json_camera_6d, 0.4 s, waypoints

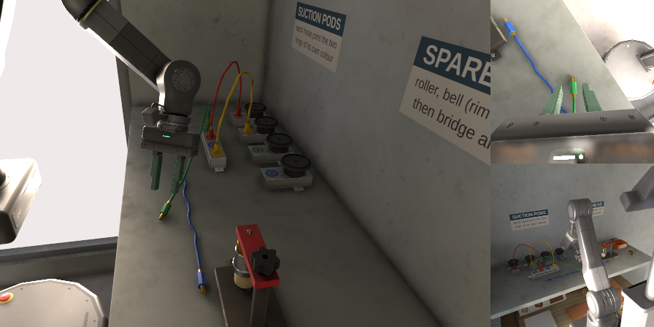R -171 48 721, -15 98 11, -97 -17 19, 35. Base. Camera 483, 6 -86 -50
{"arm": {"position": [-0.171, 0.048, 0.721], "rotation": [-0.202, 0.080, -0.976, -0.967, -0.173, 0.186], "gripper": 0.035}, "base": [0.000, 0.000, 0.000]}

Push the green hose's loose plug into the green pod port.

{"arm": {"position": [-0.173, 0.092, 0.748], "rotation": [-0.198, 0.049, -0.979, -0.967, -0.174, 0.187], "gripper": 0.029}, "base": [0.000, 0.000, 0.000]}
